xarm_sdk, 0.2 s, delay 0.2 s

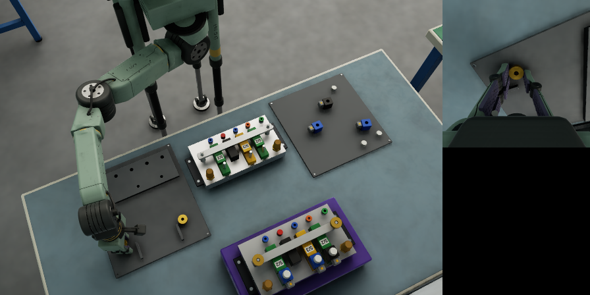R 716 -406 21, 0 0 -100, -93 38 0, 27. Base. Camera 1079 -246 1149, -41 17 -90, 41 91 -2
arm.set_servo_cartesian([715.8, -405.7, 21.5, 180.0, 0.0, -112.2])
arm.set_gripper_position(191)
base.move(0.0, 0.0, 0.0)

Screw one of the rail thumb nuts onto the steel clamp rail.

arm.set_servo_cartesian([713.8, -400.4, 47.5, 180.0, 0.0, -107.2])
arm.set_gripper_position(0)
base.move(-0.1, 0.0, 0.0)
